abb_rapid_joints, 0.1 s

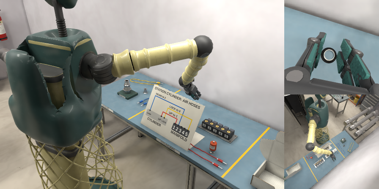R joints 109 53 26 101 28 37 111, 794 -510 103, 61 -21 -77, -32 -95 2, 35. Torso joints 824. Base. Camera -860 -971 1099, 75 43 -50, 48 -88 -3
MoveAbsJ [109.0,53.0,25.6,101.0,28.1,36.9,111.5], vmax, fine, tool0;
g_MoveTo 34.6;
Set_torso [824.4];
Set_base [0.0,0.0,0.0];

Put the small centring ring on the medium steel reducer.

MoveAbsJ [108.8,50.5,27.1,103.5,27.6,38.2,111.5], vmax, fine, tool0;
g_MoveTo 29.1;
Set_torso [825.6];
